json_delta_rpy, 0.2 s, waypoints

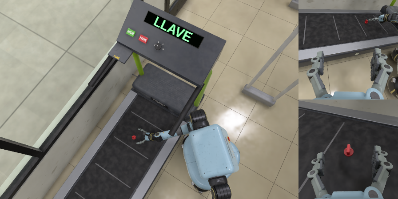R 588 -334 87, 79 -32 -52, -37 -93 -1, 104. L 572 339 313, 35 -79 -50, -88 -46 11, 104. Camera 479 137 2213, -3 -36 -93, -98 21 -5

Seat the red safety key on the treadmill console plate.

{"right": {"position": {"x": 28.8, "y": -6.8, "z": -8.1}, "rotation": {"roll": 1.2, "pitch": 3.6, "yaw": -5.5}}, "left": {"position": {"x": -0.1, "y": 0.1, "z": -0.2}, "rotation": {"roll": -0.1, "pitch": 0.0, "yaw": 0.0}}}
